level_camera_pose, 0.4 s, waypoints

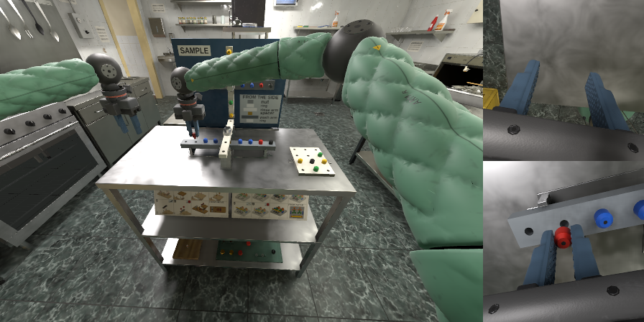R -204 330 628, 0 100 0, 100 0 -4, 17. L -431 289 577, 0 100 0, 99 0 -15, 50. Camera 431, 0 61 80, 100 0 0
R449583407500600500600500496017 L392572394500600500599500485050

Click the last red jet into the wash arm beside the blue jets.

R449584407500600500600500496000
